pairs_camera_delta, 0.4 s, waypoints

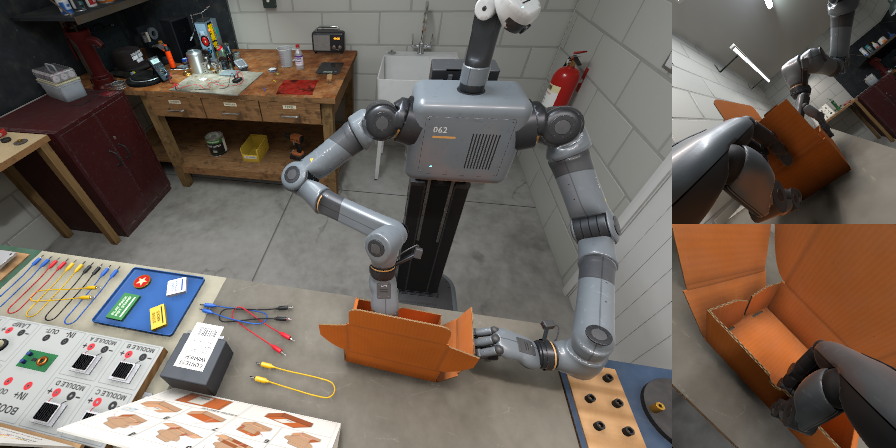R 140 238 871, 8 54 84, -4 84 -53, 0, tips 17 37 123, 24 52 124, 6 49 123, -12 45 119. L 325 298 775, -69 42 59, 70 58 41, 17, tips 17 -23 123, 26 -69 125, 6 -44 75, -13 -40 67. Base. Camera 831, -4 -71 -70

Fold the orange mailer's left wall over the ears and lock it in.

R: position x=+0 y=+5 z=+12 rotation rx=+1.2 ry=+0.0 rz=-0.1 thumb thumb_x=+5 thumb_y=+35 thumb_z=-18 index index_x=-2 index_y=-20 index_z=-10 middle middle_x=+0 middle_y=-7 middle_z=-4 ring ring_x=+0 ring_y=-2 ring_z=-1 | L: position x=-27 y=-14 z=-6 rotation rx=+0.3 ry=-1.8 rz=+1.8 grip=+10 thumb thumb_x=+0 thumb_y=+7 thumb_z=+0 index index_x=+1 index_y=-11 index_z=+0 middle middle_x=+0 middle_y=+0 middle_z=+0 ring ring_x=+0 ring_y=+0 ring_z=+0 | base forward=+0 left=+0 turn_left=+0.0
